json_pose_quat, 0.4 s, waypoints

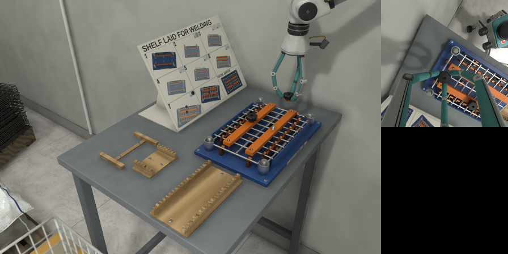R -1 -676 103, 0 0 -100, 80 60 0, 32, tips 0 -23 202, 19 11 202, -19 11 202. Base. Camera 551 217 640, -20 -81 -55, -97 26 -3
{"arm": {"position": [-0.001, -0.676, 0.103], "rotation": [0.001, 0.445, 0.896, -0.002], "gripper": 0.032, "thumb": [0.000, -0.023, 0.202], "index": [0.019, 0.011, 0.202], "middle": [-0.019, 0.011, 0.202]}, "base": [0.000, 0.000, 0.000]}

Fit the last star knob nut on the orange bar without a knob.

{"arm": {"position": [0.027, -0.645, 0.101], "rotation": [0.001, 0.067, 0.998, 0.002], "gripper": 0.017, "thumb": [0.000, -0.019, 0.201], "index": [0.013, 0.008, 0.201], "middle": [-0.014, 0.008, 0.201]}}
